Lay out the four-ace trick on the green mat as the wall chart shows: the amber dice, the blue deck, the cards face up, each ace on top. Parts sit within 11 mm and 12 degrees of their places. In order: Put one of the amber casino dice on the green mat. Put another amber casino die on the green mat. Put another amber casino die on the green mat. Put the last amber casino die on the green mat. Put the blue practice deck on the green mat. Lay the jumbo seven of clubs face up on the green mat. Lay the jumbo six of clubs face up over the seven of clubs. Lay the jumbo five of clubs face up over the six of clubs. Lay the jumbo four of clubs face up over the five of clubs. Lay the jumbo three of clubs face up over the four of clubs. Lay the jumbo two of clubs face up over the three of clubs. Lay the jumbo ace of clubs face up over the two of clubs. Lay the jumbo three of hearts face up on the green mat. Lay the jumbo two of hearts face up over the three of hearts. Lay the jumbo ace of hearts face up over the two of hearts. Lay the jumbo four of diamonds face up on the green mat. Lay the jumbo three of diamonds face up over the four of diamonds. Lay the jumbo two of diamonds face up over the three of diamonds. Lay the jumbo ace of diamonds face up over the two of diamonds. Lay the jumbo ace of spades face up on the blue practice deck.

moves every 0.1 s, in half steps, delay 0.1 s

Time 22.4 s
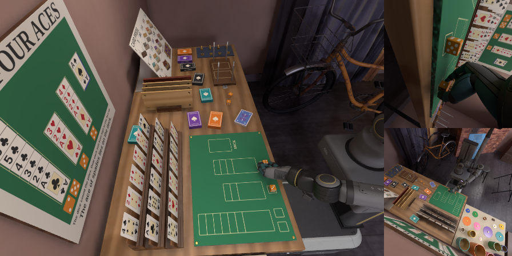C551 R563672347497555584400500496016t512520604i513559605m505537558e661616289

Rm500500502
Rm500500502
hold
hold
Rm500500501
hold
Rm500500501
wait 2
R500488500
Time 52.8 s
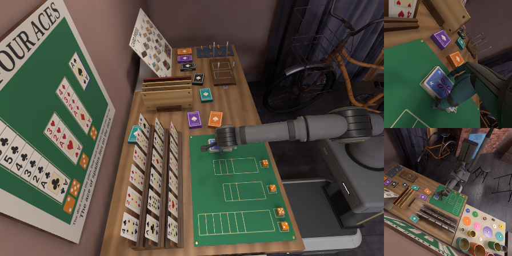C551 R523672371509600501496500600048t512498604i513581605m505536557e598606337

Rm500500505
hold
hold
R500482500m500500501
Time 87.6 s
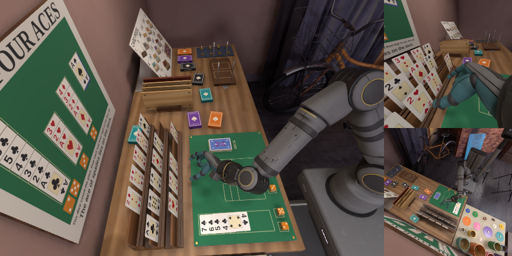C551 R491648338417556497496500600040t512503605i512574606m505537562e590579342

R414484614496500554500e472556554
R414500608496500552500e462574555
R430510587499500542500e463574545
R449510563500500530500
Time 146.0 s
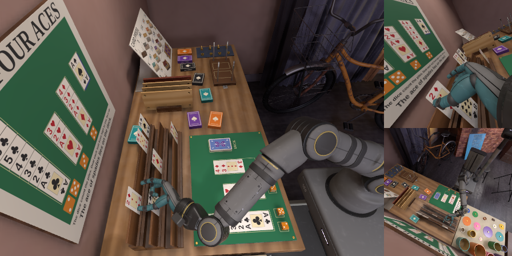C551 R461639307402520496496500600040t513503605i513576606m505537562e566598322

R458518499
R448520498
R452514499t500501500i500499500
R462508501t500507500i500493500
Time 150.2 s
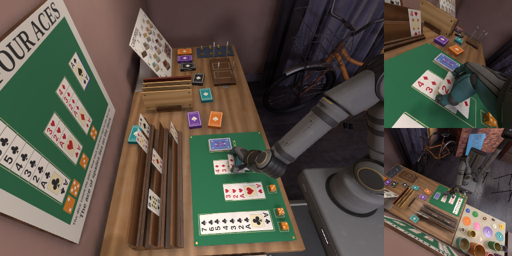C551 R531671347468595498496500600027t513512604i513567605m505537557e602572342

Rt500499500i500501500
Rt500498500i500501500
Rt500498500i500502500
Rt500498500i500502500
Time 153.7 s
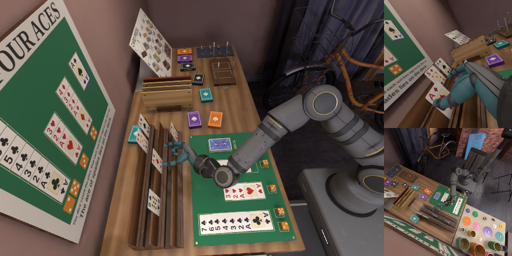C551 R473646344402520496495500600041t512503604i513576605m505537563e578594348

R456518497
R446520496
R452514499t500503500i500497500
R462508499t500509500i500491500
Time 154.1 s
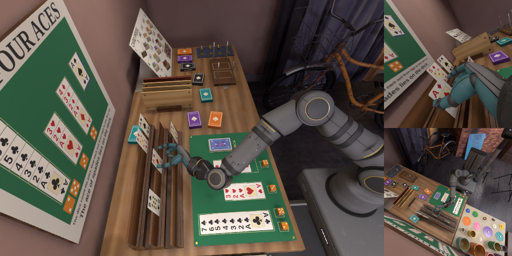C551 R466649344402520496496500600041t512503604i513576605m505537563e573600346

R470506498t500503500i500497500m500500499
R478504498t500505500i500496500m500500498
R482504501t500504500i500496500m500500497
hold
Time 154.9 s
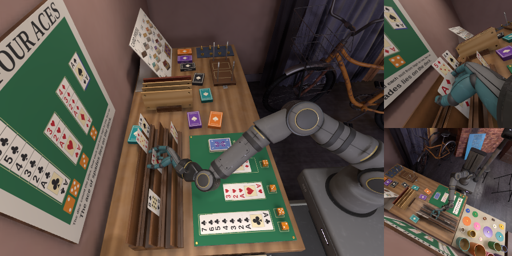C551 R459651343402520496495500600029t512511604i513567605m505537562e569604344

Rt500505500i500496500
Ri500496500m500500497
R500498502t501505500
R498486502t501504500m500500498
R496468500
R494440500500500498500
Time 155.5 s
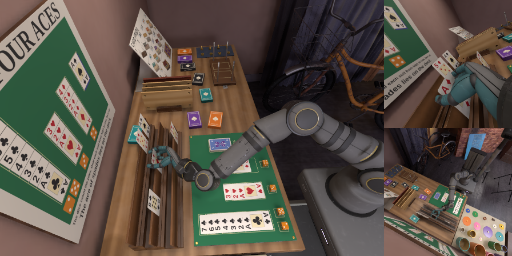C551 R459649343402520496495500600028t513511604i512566605m505537558e570603344

R498418500501500492500e522458500
R518412501499500482500
R548428503500500474500
R586468504503500464500
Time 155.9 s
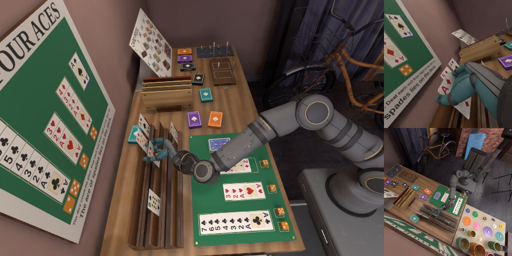C551 R460636343404527496496500600028t513511604i512566605m505537558e576593344

R614506506503500456500
R628538507504500450500e580428502
R632554507502500450500e577440495
R632564507502500450500e569448489
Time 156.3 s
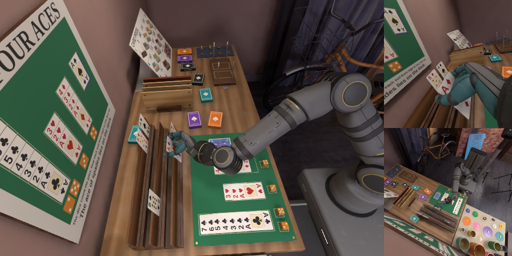C551 R481638344414552496495500600028t513511604i512566605m505537558e591579344

R632566507502500450500t499504500e566454479
R632568509502500448500e558460474
R630568509502502448500e552466472
R630566509502502448500e546472471
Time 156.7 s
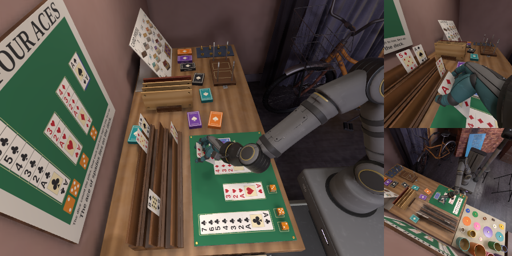C551 R506650346434575497495500600028t512511604i512566605m505537558e602571340

R628566507502500448500
R618566508501500454500
R600562507501500460500
R570556505502502472500
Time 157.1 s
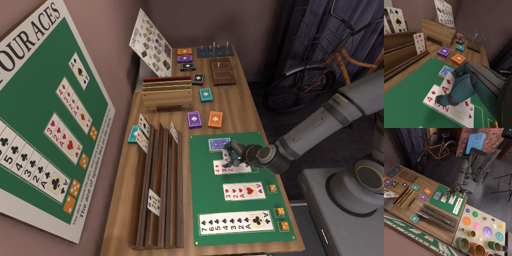C551 R529663347459591498495500600028t512511604i512566605m505537558e608568335

R544546503501500482500
R520534501
R508522501498500496500t500503500i500497500
R502512500t500501500i500499500
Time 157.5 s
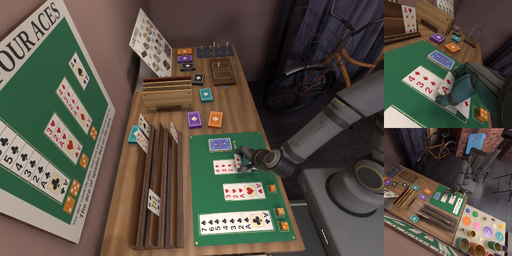C551 R537671347468595499495500600028t512511604i512566605m505537558e606569338

Rt500499500i500501500
Rt500499500i500501500
Rt500498500i500502500
Rt500497500i500502500
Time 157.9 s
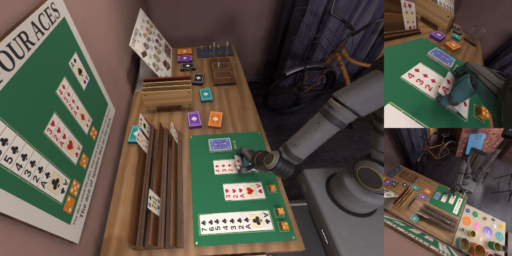C551 R538672347469595498496500600030t512510604i512568605m505537558e605570338

Rt500494500i500507500m500500501
Rt500491500i500510500m500500503
Rt501494500i500508500m500500504
Ri500504500
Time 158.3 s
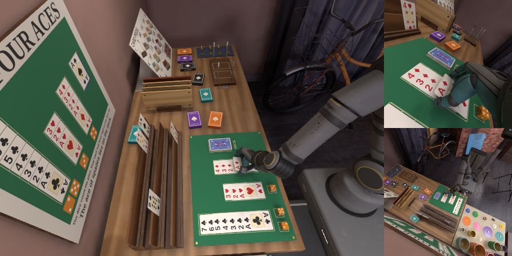C551 R538672347469595498496500600041t512503605i512576605m505536559e605570338

Rm500500502
hold
hold
R496492502500500502500
R490480505500500504500
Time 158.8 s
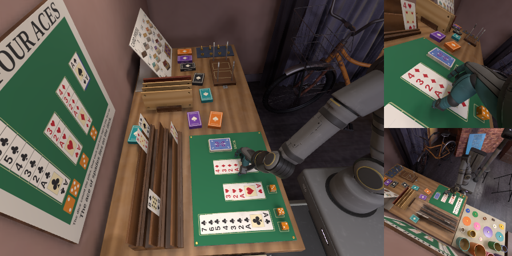C551 R537671347469595498496500600044t513501604i512578605m505536562e606569338

R469464516501500512500
R444452526500500522500t500502500i500498500e512496499
R417446536500500534500t500503500i500497500
R399444545497500542500t500505500i500496500m500500498
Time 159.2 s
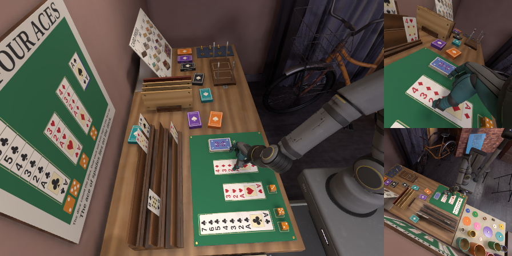C551 R528663351457590498496500600042t513502604i512577605m505536562e608569338

R386444548497500546500t500501500i500499500m500500501
R382446552499500548500m500500501
R382446552499500548500e468538554
R382446552499500548500t500499500e464544556
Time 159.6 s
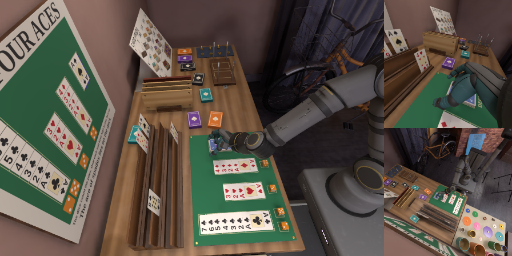C551 R506653360434575497496500600040t513504604i512575605m505536562e603573345

R382448552498500550500e458552555
R380454552498500550500e450562551
R376464551498500550500e442576548
R374472551498500550500e433588541
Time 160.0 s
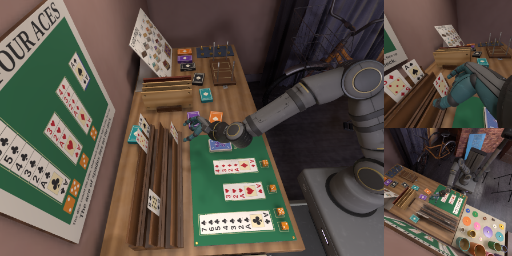C551 R484643370414552496496500600040t513503604i512575605m505536563e594584354

R374482549499500548500e427598533
R382488546499500544500e428600519
R409496536500500534500
R438498524498500526500
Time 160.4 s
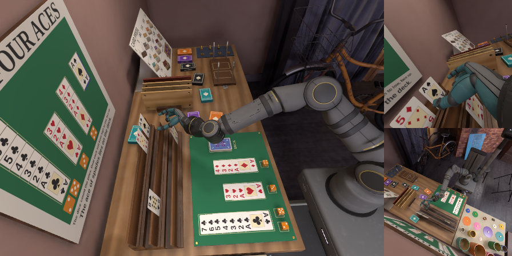C551 R462640378404527496496500600040t513503604i512575605m505536563e582601358

R467498512
R484500505499500508500
hold
hold
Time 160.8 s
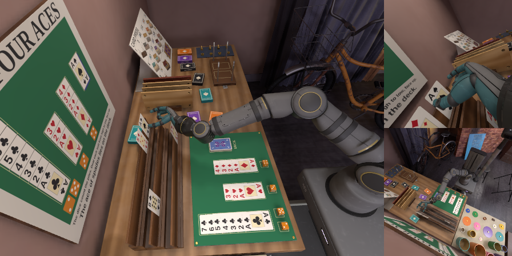C551 R458639380402521496496500600040t513503604i512575605m505536563e579606358

hold
R478508498
R458516497
R446520494
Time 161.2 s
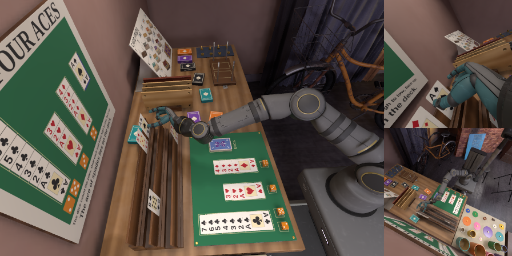C551 R454641380402521496496500600040t513503604i512575605m505536563e576609356

R452516495t500502500i500498500
R462510497t500508500i500492500
R472506498t500501500i501500500
R478504498t500504500i500497500m500500498
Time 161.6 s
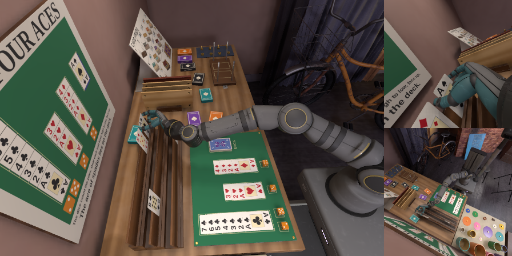C551 R447643379402521496496500600034t513507605i512571605m505536563e570616351

R482502499t500504500i500497500m500500497
R488502499i500496500
Rt500501500i500499500m500500501
Ri500496500
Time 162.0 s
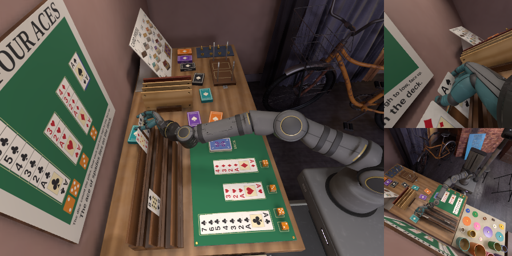C551 R444644379402521496496500600031t513510604i513569605m505536561e568618348

Rt500502500i500497500
Rt500504500i500496500m500500499
Rt500506500i500497500m500500498
Ri500496500m500500497
R500498500
R498486502m500500498
R496470502m500500498
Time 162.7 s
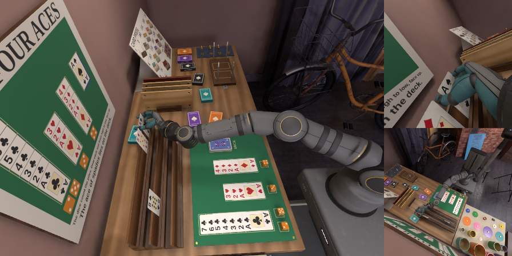C551 R444644379402521496496500600028t512511605i512567605m505536559e567618348

R492442499500500498500
R492416499500500494500
R502400498501500488500
R518400497501500480500
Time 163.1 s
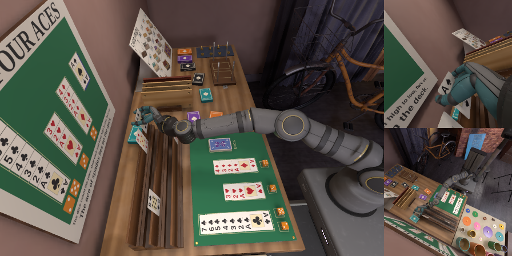C551 R443632379403523496496500600028t512511605i512567606m505537557e568613346

R548428495502500470500
R579466494501500464500e565414539
R603510491501500458500e581416546
R615542488501498456500
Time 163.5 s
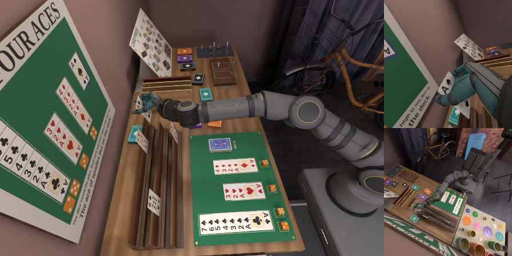C551 R453622378408540497496500600028t512511605i512567606m505536557e578598352

R615564486503498454500
R615576488501500454500
R611580488501500454500
R611582488501500454500
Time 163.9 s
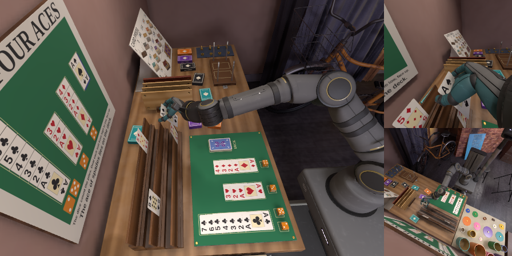C551 R474634376423564497496500600028t512511605i512567606m505536557e591587355

R611582488501500452500e542472501
R611582488501500452500e538478501
R611582488501500454500e532482500
R607580488501500456500e524486498
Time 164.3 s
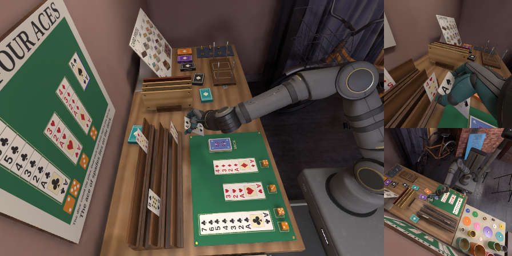C551 R495649374444583498495500600028t512511605i512567605m505536557e598582354

R597576489501502460500e516492499
R581570492500502466500
R554560496500500476500
R532548496499500486500
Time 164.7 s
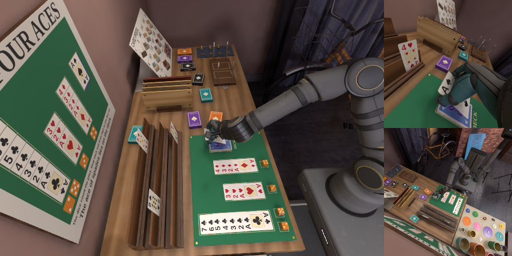C551 R513663372465594499496500600028t512511605i512567606m505536557e600581354

R514534499
R506522498t500503500
Rt500501500i500499500
Rt500499500i500501500
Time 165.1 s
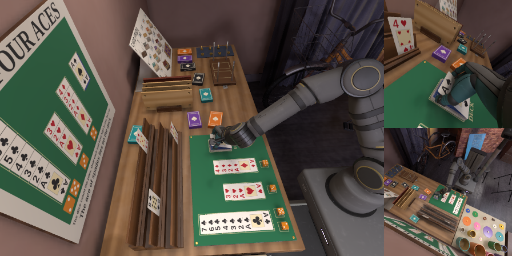C551 R516669371469595498496500600028t512511605i512567606m505536557e599582355

Rt500499500i500502500
Rt500498500i500502500
Rt500497500i500502500
Rt500494500i500506500m500500501
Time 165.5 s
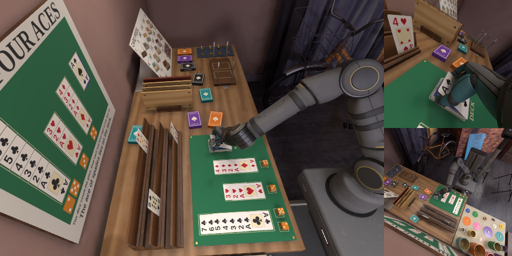C551 R516669371469595498496500600031t512509605i512570605m505536557e599582355

Rt500491500i500508500m500500503
Rt500494500m500500504
hold
Rm500500502
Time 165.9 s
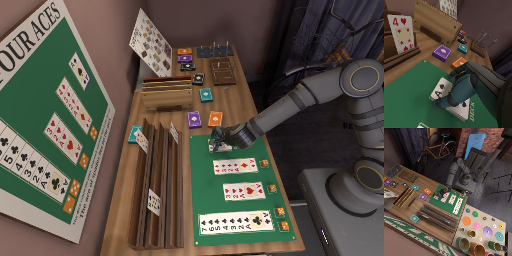C551 R516669371469595498496500600043t512502605i512577606m505536560e599582355

hold
Rm500500501
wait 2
R500490500
R500476500
R504450504
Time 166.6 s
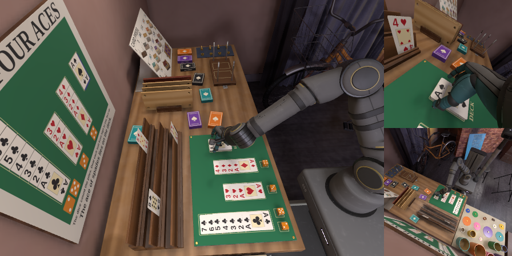C551 R516668371469595498496500600043t512501605i512578605m505536562e600581355

R511428511t501496500i501504500
R521406520t501492500i501508500e554458470
R530394524e563454462
R536390529e565456457
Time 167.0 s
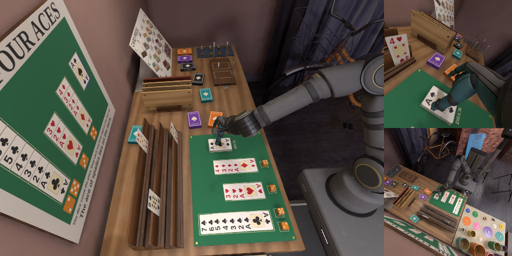C551 R520652374468595498496500600054t513494605i513585605m505536562e609574349

R536396529i500501500e560462452
R528418524e545474461
R519442517e528484474
R509470509e515492487
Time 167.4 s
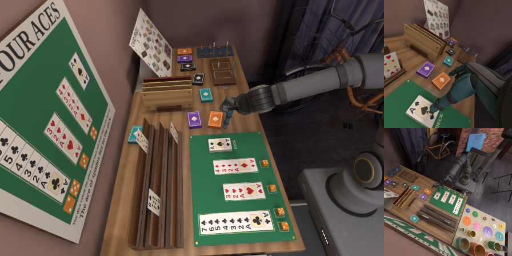C551 R525636379468595498496500600055t513493604i513586605m505536562e618568342

R504486504e506498496
R500496502
hold
hold
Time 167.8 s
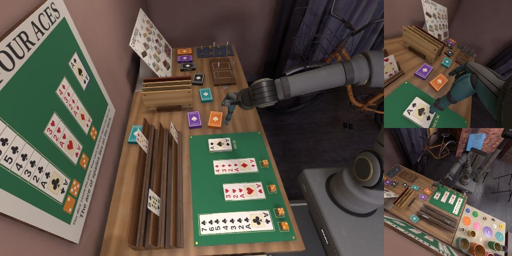C551 R526634379469595498496500600055t513493604i513586605m505536562e618568342

hold
hold
hold
hold
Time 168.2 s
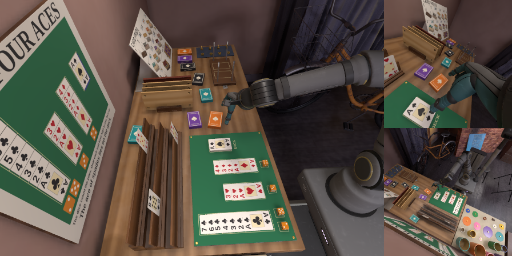C551 R526634379469595498496500600055t513493604i513586605m505536562e618568342

hold
hold
hold
hold
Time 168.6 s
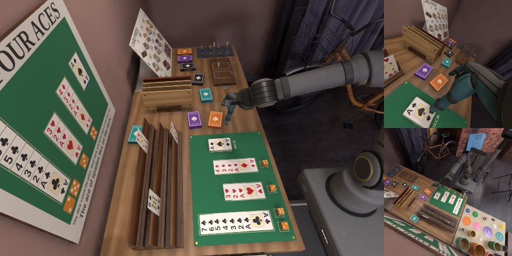C551 R526634379469595498496500600055t513493604i513586605m505536562e618568342

done
